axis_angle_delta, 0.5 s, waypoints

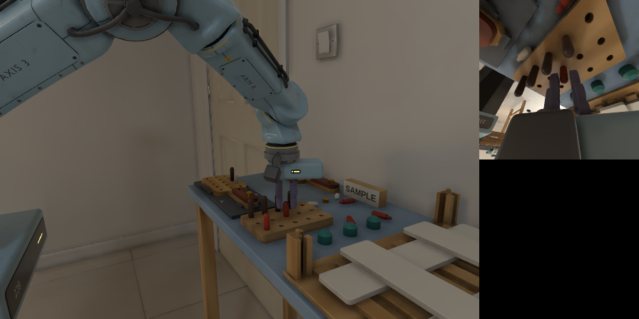R 645 -51 49, 0 -1 -100, 88 -48 0, 15. Base. Camera 341 -554 278, 38 90 -23, 92 -40 -4

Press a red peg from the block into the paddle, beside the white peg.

position: 0.1 -0.1 -0.4
